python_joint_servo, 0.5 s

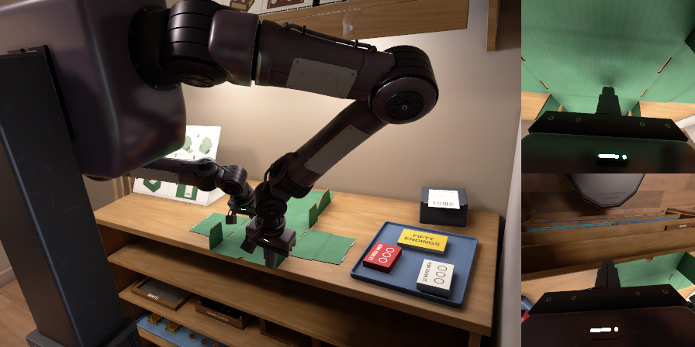R joints 60 60 -123 120 -17 -36 122, 283 -166 838, 21 22 -95, -2 97 22, 0. L joints 26 15 -71 83 -8 -67 79, 465 -30 829, 47 -1 -88, 2 100 0, 0. Torso joints 866. Base. Camera -371 -579 1368, 79 50 -35, 49 -86 -12
right.servo_j([1.054, 1.046, -2.145, 2.086, -0.303, -0.635, 2.133])
right.gripper.move(0.000)
left.servo_j([0.458, 0.262, -1.246, 1.445, -0.148, -1.169, 1.375])
left.gripper.move(0.000)
torso.move(0.866)
base.move(0.000, 0.000, 0.000)

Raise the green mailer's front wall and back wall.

right.gripper.move(0.005)
left.servo_j([0.457, 0.260, -1.243, 1.442, -0.151, -1.170, 1.373])
left.gripper.move(0.075)
